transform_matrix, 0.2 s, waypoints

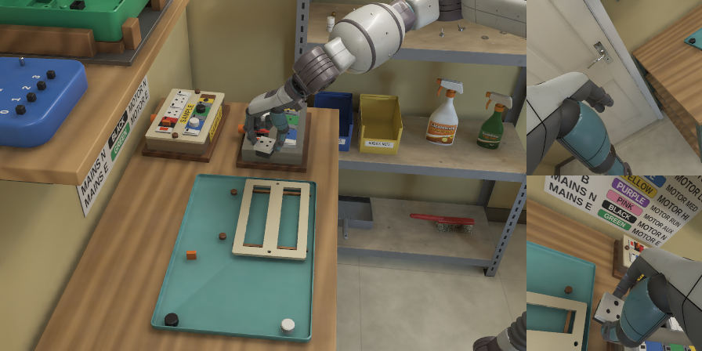R 711 -338 135, 0 0 -100, 95 -30 0, 24, tips 21 27 153, 22 87 155, 9 55 79. L 459 576 290, 0 0 -100, -100 0 0, 119, tips 21 14 152, 30 -130 154, 6 -130 154. Base. Camera 580 802 953, 9 -77 -63, -99 -12 1
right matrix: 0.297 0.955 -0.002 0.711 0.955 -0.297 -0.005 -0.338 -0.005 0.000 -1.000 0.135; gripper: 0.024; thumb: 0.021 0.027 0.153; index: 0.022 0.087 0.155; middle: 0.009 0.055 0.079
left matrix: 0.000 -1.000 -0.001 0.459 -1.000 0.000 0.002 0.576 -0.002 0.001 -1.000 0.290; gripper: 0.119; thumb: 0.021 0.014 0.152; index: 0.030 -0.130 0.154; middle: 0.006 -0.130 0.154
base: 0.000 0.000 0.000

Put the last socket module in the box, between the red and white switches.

right matrix: 0.195 0.981 0.006 0.723 0.981 -0.195 0.005 -0.402 0.006 0.005 -1.000 0.134; gripper: 0.009; thumb: 0.023 0.044 0.150; index: 0.024 0.071 0.151
left matrix: 0.000 -1.000 -0.003 0.459 -1.000 0.000 0.004 0.575 -0.004 0.003 -1.000 0.290
